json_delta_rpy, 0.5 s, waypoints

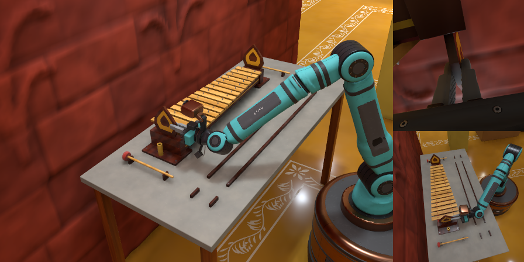R 921 23 903, 87 -50 1, 50 87 0, 10. Base. Camera 643 1367 1800, 11 -82 -56, -99 -10 -5

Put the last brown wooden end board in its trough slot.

{"arm": {"position": {"x": -0.6, "y": -0.9, "z": -0.4}, "grip": 0.27}, "base": {"forward": 0.2, "left": 0.1, "turn_left": 0.0}}
